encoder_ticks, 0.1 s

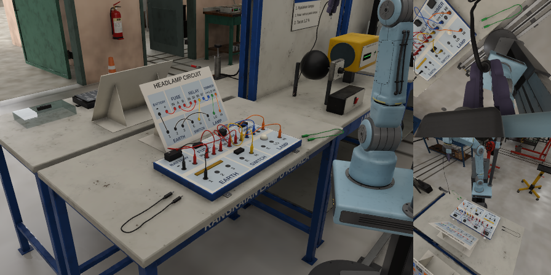R joints 76 -1 20 69 -41 124 -41, 268 -295 521, 14 -16 -98, -84 -54 -3, 10. Torso joints 515. Base. Camera 335 1231 666, 24 -87 -43, -96 -27 0
2917,2039,2281,2831,1577,3455,1585,10,515,0,0,2048

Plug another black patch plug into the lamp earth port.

2924,2030,2271,2841,1583,3456,1571,0,515,0,0,2048
